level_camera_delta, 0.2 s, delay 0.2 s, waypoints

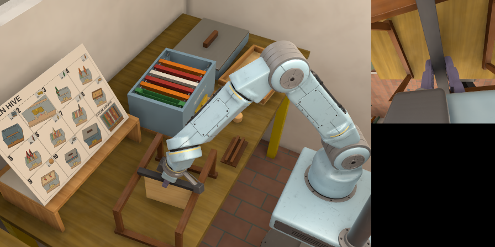R -57 986 707, -28 95 10, 36 0 93, 21. Camera 1125, 0 72 70, 100 0 0

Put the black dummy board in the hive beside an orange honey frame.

R501501503501500499499
